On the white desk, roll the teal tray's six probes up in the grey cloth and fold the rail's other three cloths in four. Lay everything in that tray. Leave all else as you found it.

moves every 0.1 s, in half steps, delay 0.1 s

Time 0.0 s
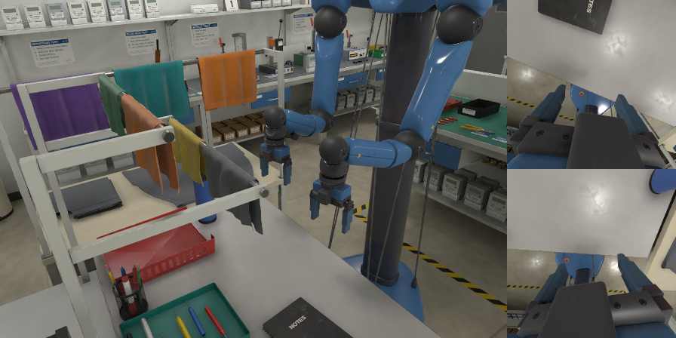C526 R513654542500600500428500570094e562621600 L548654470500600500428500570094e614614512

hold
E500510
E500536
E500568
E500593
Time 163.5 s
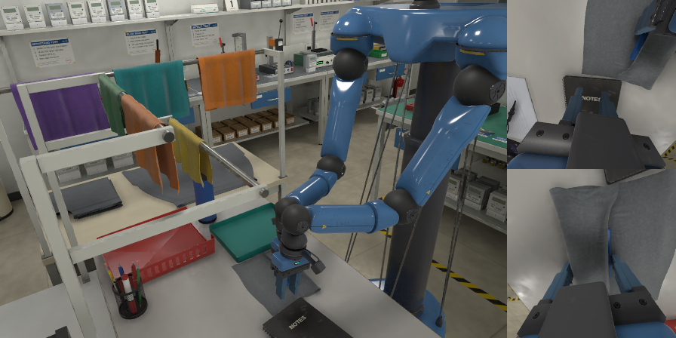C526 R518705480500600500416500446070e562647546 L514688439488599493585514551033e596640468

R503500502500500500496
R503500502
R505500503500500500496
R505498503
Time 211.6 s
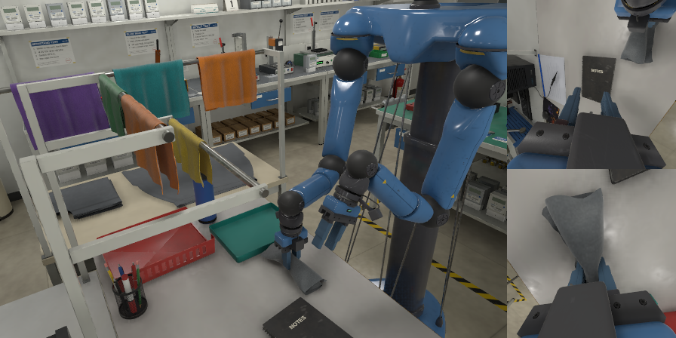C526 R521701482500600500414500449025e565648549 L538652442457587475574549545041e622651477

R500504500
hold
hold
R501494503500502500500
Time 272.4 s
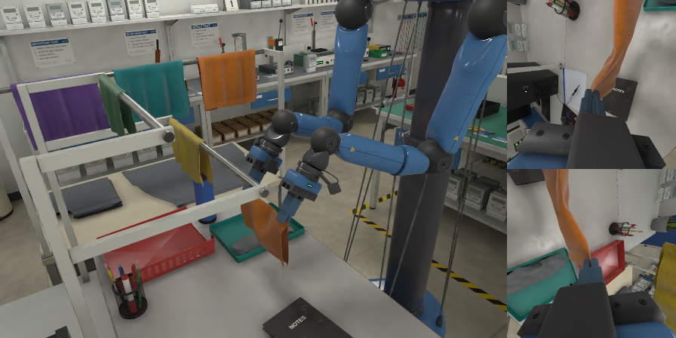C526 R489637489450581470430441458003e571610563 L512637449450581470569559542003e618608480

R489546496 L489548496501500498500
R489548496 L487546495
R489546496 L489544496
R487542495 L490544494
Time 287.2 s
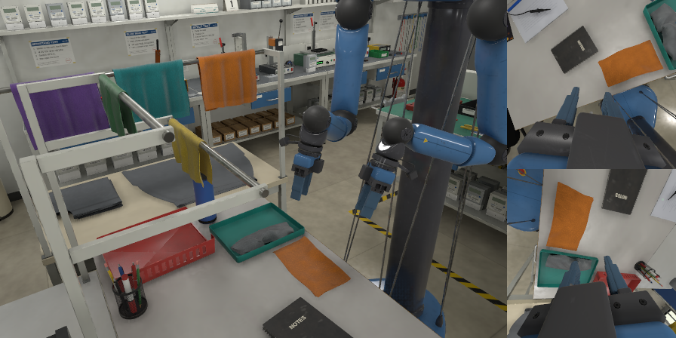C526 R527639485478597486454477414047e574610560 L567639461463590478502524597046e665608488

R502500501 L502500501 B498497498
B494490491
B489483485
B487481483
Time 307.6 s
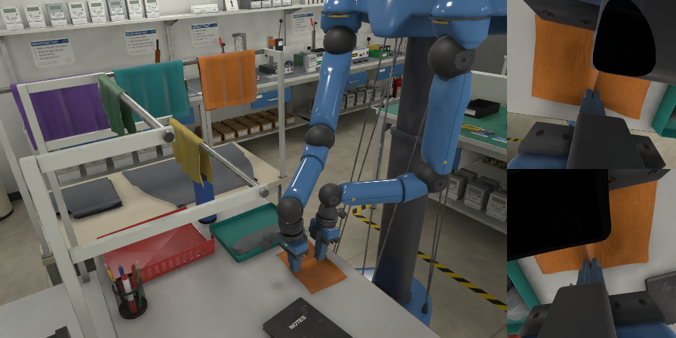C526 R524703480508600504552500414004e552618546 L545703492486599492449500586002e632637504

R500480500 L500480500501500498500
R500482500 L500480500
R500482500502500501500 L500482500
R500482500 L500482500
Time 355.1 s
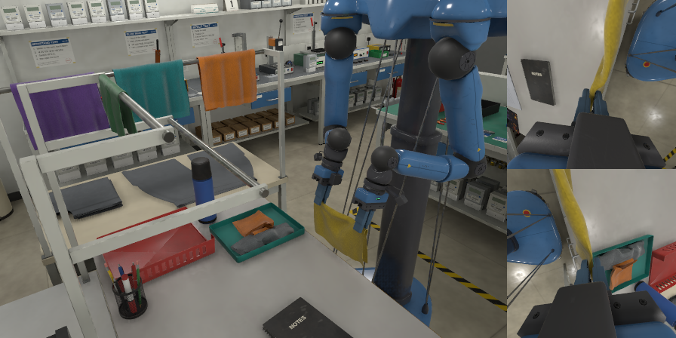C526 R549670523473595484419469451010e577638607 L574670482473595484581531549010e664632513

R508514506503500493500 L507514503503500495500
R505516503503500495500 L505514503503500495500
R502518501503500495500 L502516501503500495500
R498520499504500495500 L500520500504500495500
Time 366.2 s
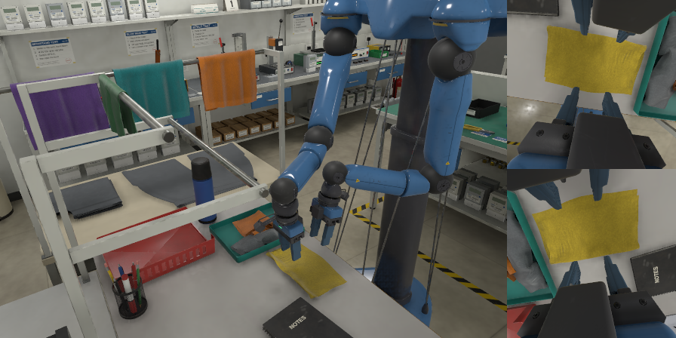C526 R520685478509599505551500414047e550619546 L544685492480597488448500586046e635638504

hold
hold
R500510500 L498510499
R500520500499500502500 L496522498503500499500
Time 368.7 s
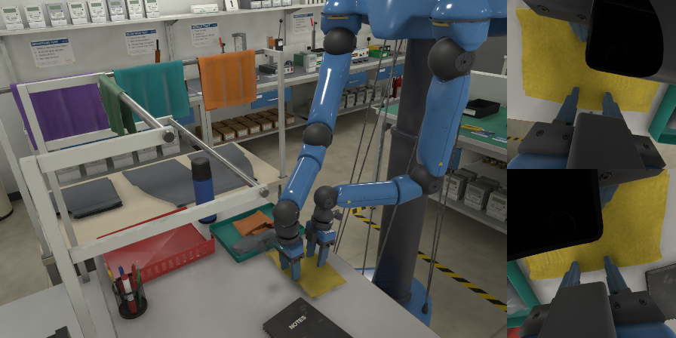C526 R520704477506600504552500415047e549615541 L542704490488599493448499586046e628639503

R502506501
R502504501 L500500500
R500506500500500500495 L500502500500500500496
hold
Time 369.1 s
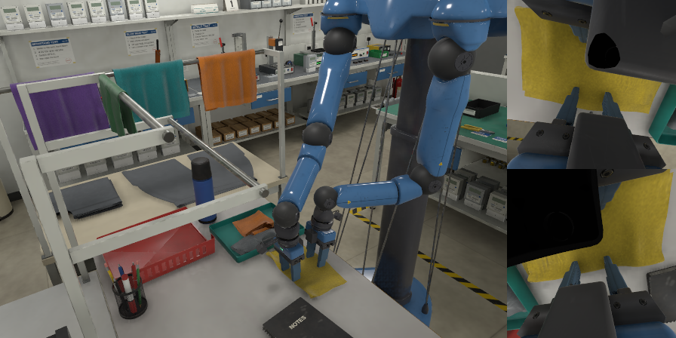C526 R520706477506600504552500415047e548614541 L542705490488599493448499586046e628639503

R501506503
hold
L498502499
hold
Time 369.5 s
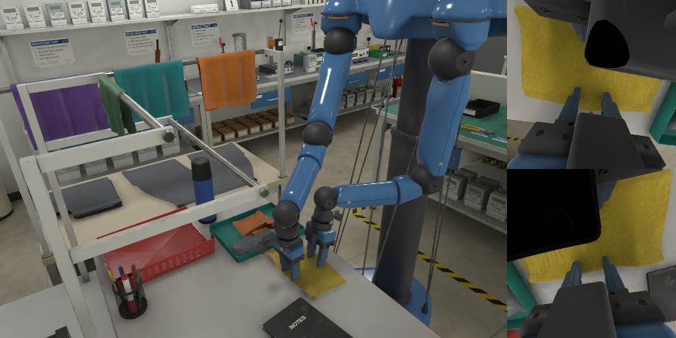C526 R520706477505600504552500415042e548614540 L542705490488599493448499586042e628639503

R501506503500500500495 L500502500500500500495
hold
R501504503501500498495 L500502500500500500496
L498502499
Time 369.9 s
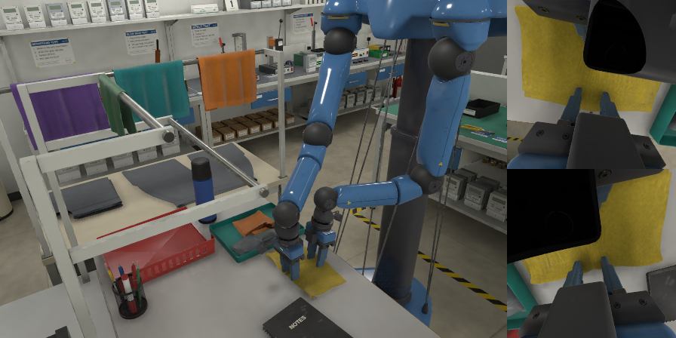C526 R520706477505600503552500415037e548614540 L542705490487599493448499586037e628639503

R501506503 L498504499
hold
L500502500
hold
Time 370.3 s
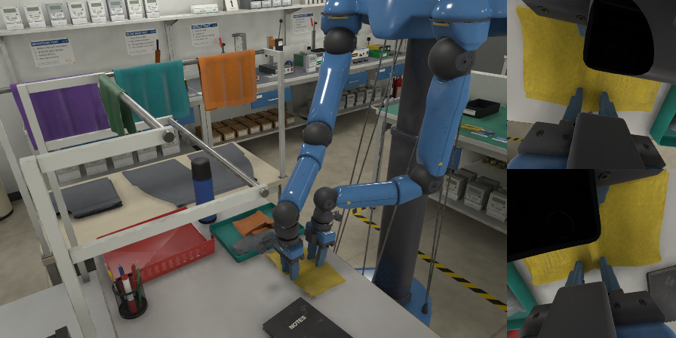C526 R520706477506600503552500415032e548614540 L542705490488599493448499586033e628639503

hold
hold
L500504500
hold
hold
hold
L500502500
hold
hold
L500504500
hold
hold
hold
hold
hold
L500502500
hold
hold
L500504500
hold
hold
hold
hold
hold
hold
hold
hold
L500502500
hold
L500504500
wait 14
R501506503500500500495 L500502500500500500495
hold
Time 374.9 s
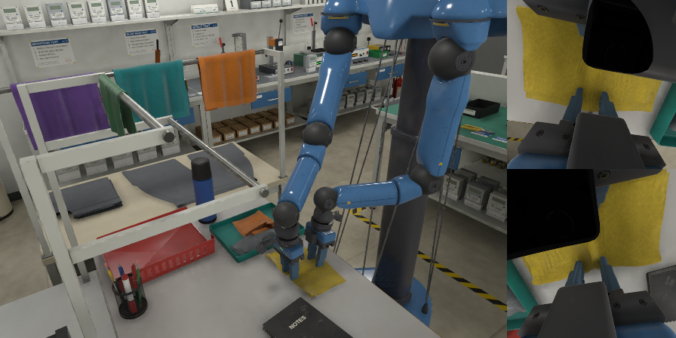C526 R520706477506600503552500415032e548614540 L542705490487599493448500586033e628639503

L500504500
hold
hold
hold
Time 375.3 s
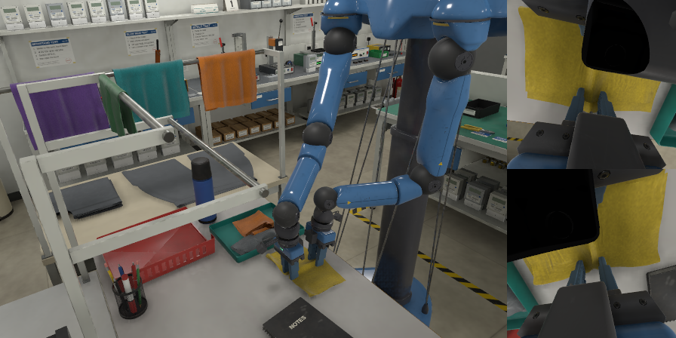C526 R520706477505600503552500415028e548614540 L542705490487599493448500586028e628639503

R501506503501500498495 L500502500501500498495
hold
R502506501500500500495 L498504499502500501496
hold
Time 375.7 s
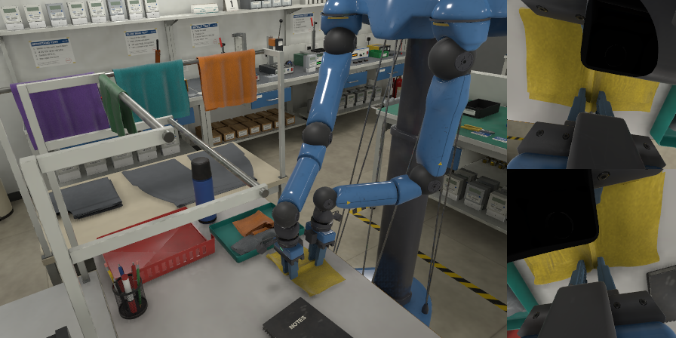C526 R520706477506600503552500414019e548614540 L542705490488599493448500586019e627639503

L500502500500500500497
hold
R501506503501500498495 L500504500500500500497
hold
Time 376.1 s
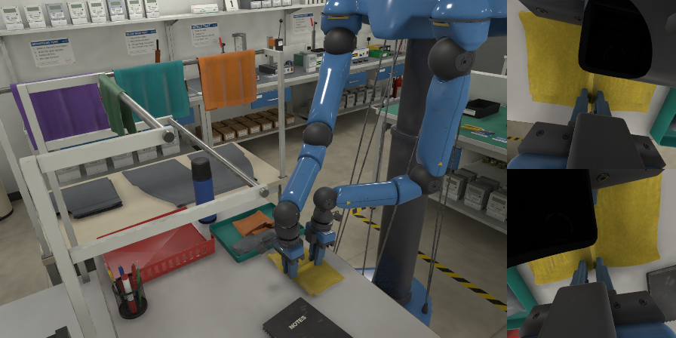C526 R520706477505600503552500414015e548614540 L541705490488599493448500586014e627639503

R501506503501500498495 L500502500500500500496
hold
L498504499502500501497
R501506503500500500500
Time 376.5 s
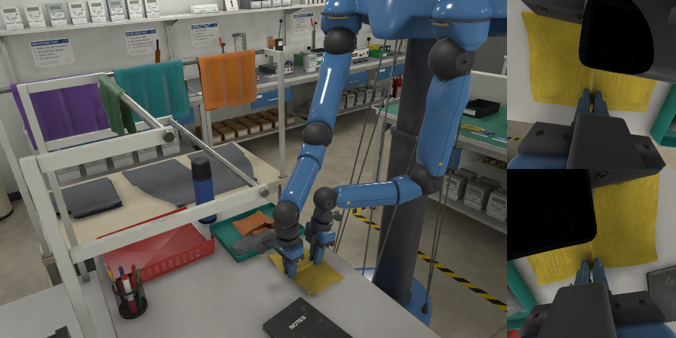C526 R520706477506600504552500414010e548614540 L541705490488599493448500586006e627639503

R501506503500500500497
hold
L500504500500500500495
hold
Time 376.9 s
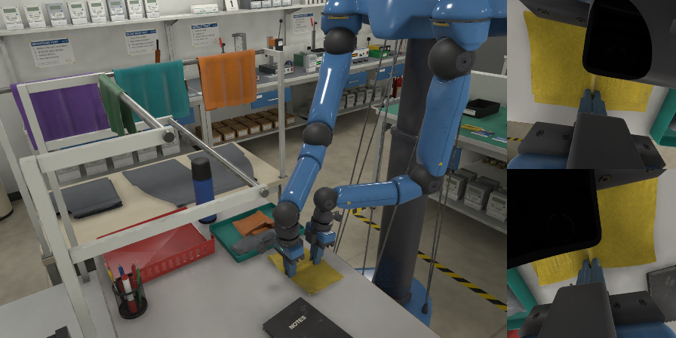C526 R520706477505600503552500414005e548614540 L541705490487599493448499586003e628639503

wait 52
L503502499501500498500
R501506503
R501504503501500498500 L501500498
L501500498499500497500
R501500503501500498495 L500498500
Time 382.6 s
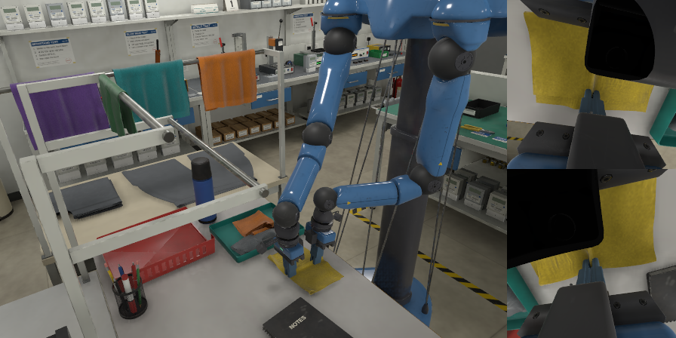C526 R520706477506600504552500414005e548614540 L542705490488599493448499586003e628639503

R501498503 L500494500
R499494502 L500490500
R499488502 L502488501
R500484500 L500486500
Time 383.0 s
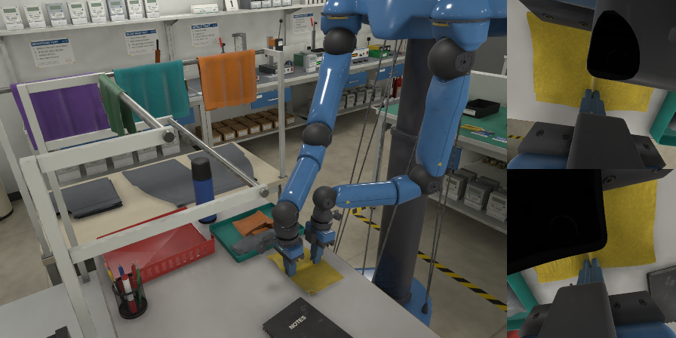C526 R520705477507600504552500414002e548615541 L542704490489599493448500586003e627639503

R500484500 L500484500
R500482500 L500482500
R500480500 L500480500
R500478500 L500476500
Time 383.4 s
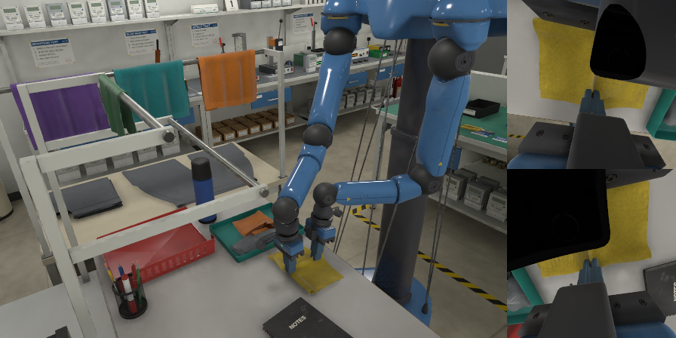C526 R520701477507600504552500414002e549616543 L542701490489599493448500586003e628639503

R500478500 L502478501
R500486500 L499486502
hold
L500500500
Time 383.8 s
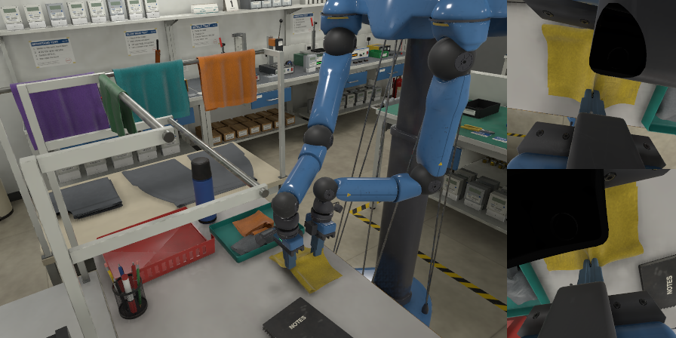C526 R520697477507600504552500414002e550618544 L542697490489599493448500586003e628639503

R500500500
hold
hold
R500488500 L500488500
R500478500 L500478500
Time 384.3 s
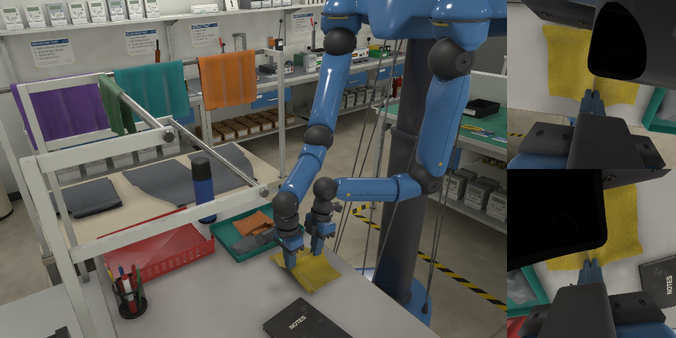C526 R520697477507600504552500414002e550618544 L542697490489599493448500586003e628639503

R500474500 L500474500
R500474500 L500474500
R500474500 L500474500
R500476500 L500474500
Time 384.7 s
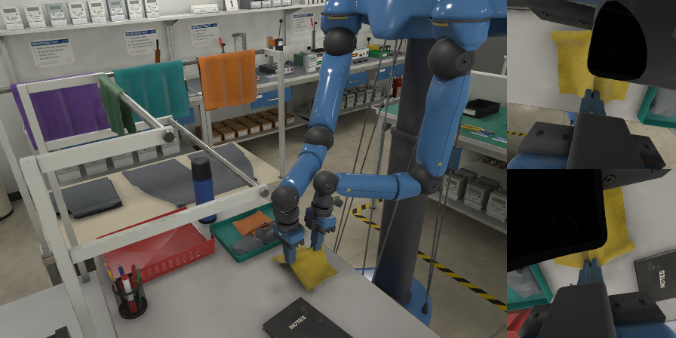C526 R520691477507600504552500414002e551619546 L542691490489599493448500586003e627639503

R500476500 L500476500
R500476500 L500476500
R500476500 L502476501
R500476500 L501476503
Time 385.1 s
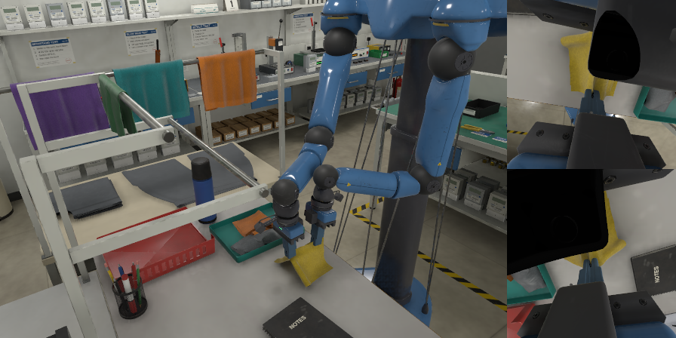C526 R520686477507600504552500414002e551620546 L541685490489599493448500586003e627639503

R500476500 L499476502
R500476500 L500476500
R500476500 L500476500
R500476500 L500478500
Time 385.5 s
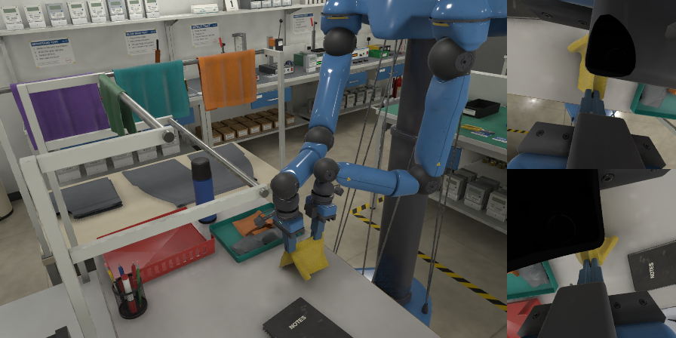C526 R520681477507600504552500414002e551620547 L541680490489599493448500586003e626639503

R497476501498504499500 L500476500498502499500
R496474505496506498500 L498474499496506498500
R491474509495510497500 L496474498495512497500
R488474512491516496500 L495474497491516496500
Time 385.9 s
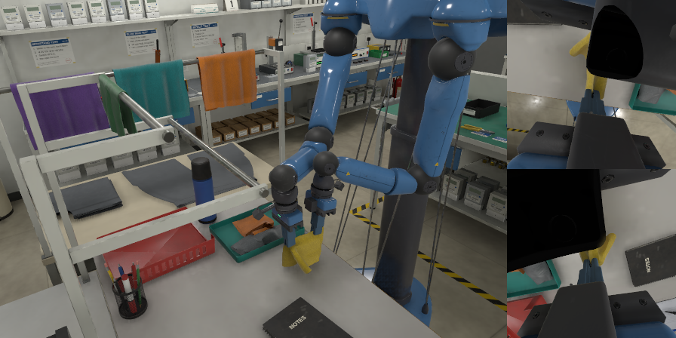C526 R519675478507600502549498413002e551621548 L541675490489599491451502587003e624638503

R485474513489522495500 L494474499487520494500
R483474516487524494500 L492474498487524494500
R482478518485524495500 L490476498487526494500
R482480518485526495500 L488480497486526493500
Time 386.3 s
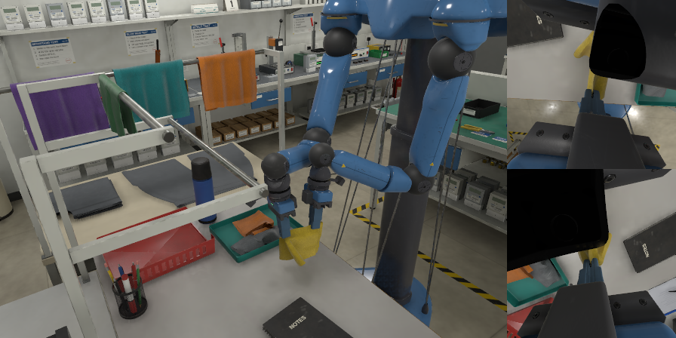C526 R516670481511599491534488407002e550624553 L539669489491598484466512593003e620638503

R482484518486526496500 L487482498485526495500
R480488519487526498500 L487486500486524498500
R481492522487524498500 L485492499487524498500
R480494524487524498500 L482494500487524498500
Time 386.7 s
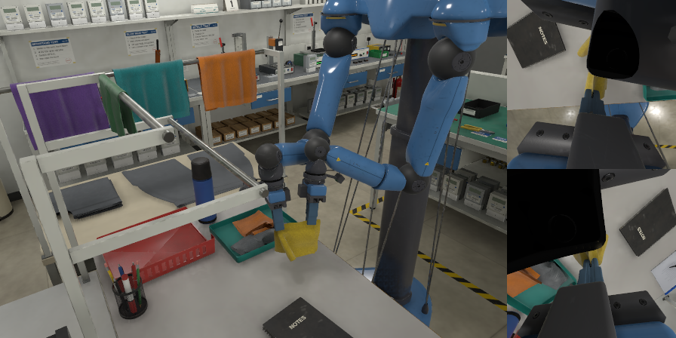C526 R512667485510597479515477404002e550627560 L536666489490596476485523596003e617638503

R476494526487526498500 L478494505487526498500
R475494530487526498500 L474494508487526500500
R474496532487526500500 L473494509488526501500
R471496533488526503500 L471496510488528501500
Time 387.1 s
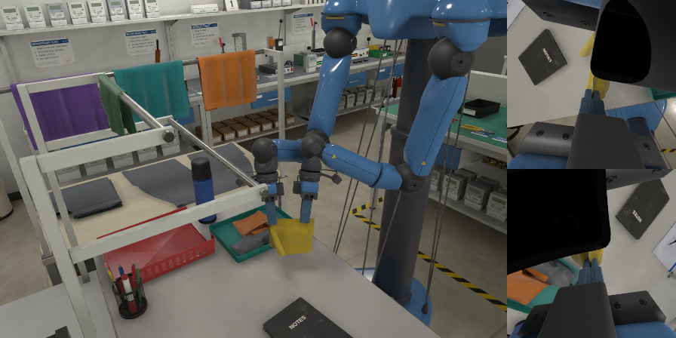C526 R506665491506594468496468405002e552631568 L531665490485594469504532595003e615637504

R469496536488528503500 L467496513488528503500
R469496538488528503500 L465496512488528503500
R469496538488528503500 L464496514488528503500
R469496538489528504500 L462496515488528503500
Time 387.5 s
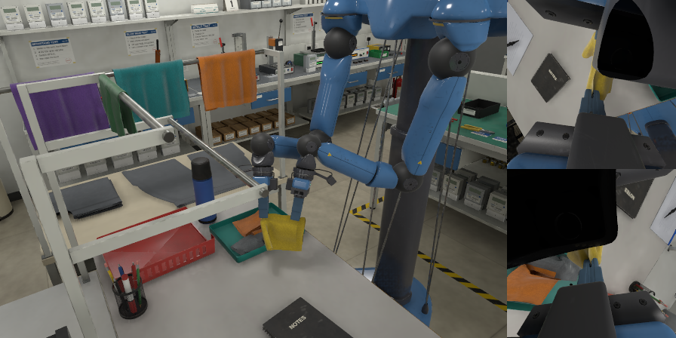C526 R500664499497591458477459412002e556634576 L524664493477591464523541588003e613637505

R469498538489528504500 L461498517488526506500
R469500538488526506500 L461498517488526506500
R469500536490524506500 L461498517488526506500
R469498536490524506500 L460498519490524506500
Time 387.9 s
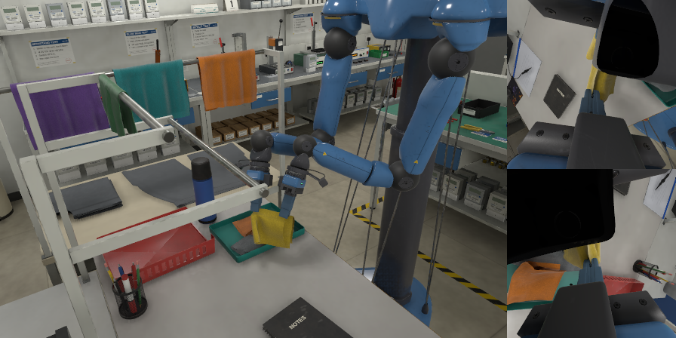C526 R493664508485587453462451422002e560636584 L515664496466586462539549578003e611636506

R469498536490524506500 L460500519490522506500
R469500536490524506500 L457500520491524505500
R467502537492524507500 L455500521493524506500
R466502539492524507500 L454500522492524507500
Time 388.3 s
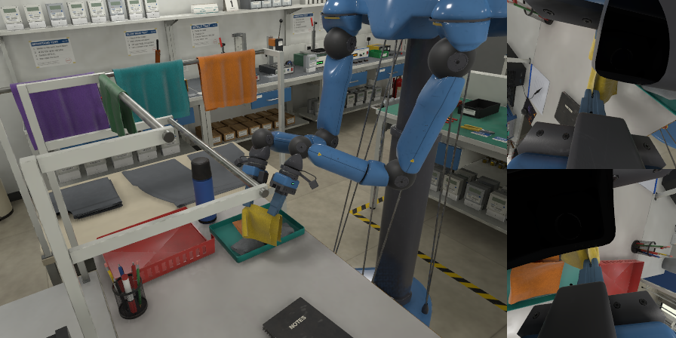C526 R486664516472582450451443434002e565638589 L506664500456582463549556566003e608636508

R465502541492524507500 L453502524492524507500
R464500538492522507500 L452500526492522507500
R464502538494522508500 L450500525494522508500
R465502536494522508500 L453502524494520508500
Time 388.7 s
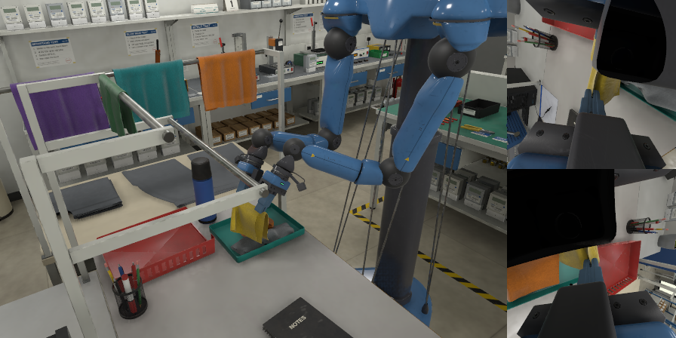C526 R478664524459577451444437447002e568638592 L495664506446577467557563553003e604635509

R467502533494518508500 L456502523494518508500
R467502531495516506500 L457502521494516508500
R470502526497514507500 L461502517495514506500
R473502520497510507500 L466502515495510506500
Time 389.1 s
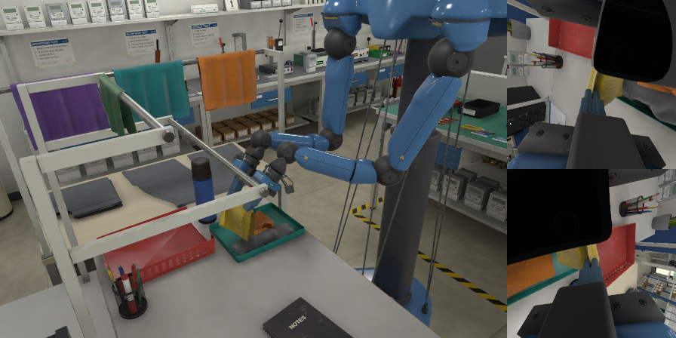C526 R471665531449573454441432457002e570638594 L485665511437572471559568543003e600633510

R474504517495506506500 L472504513497506507500
R475502515495506506500 L472502511497506507500
R476502513497506507500 L473502509495504506500
R477504511497504507500 L476504509495504506500
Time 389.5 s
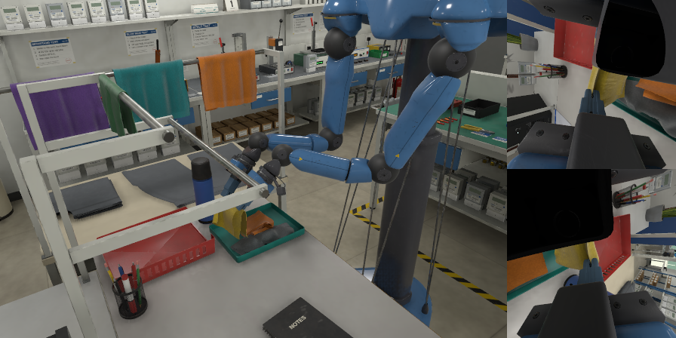C526 R465666535443569455442427463002e570638594 L478665513432568472558572537003e596632511

R478506509497504507500 L476506509497504505500
R480506508497504505500 L477506507497504505500
R481504507497502505500 L480506504497502505500
R482506505496502505500 L480506504497502505500
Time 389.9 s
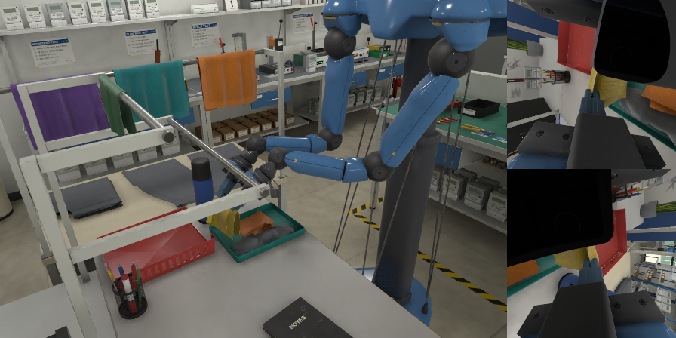C526 R460667537439565455445424466002e570638594 L473667515429565473556576534003e593630512

R483508503496502505500 L481506502496502505500
R486506502497500505500 L487506500496500505500
R493502501 L494502499498500504500
R497500501
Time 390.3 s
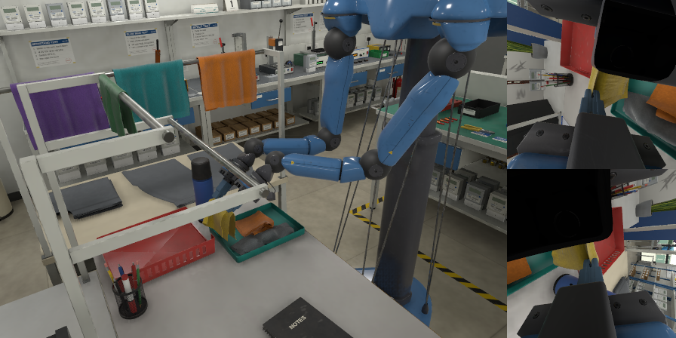C526 R457669537437562453447421468002e569638594 L470668516427562471553578532003e590629513

hold
L500500500
hold
hold
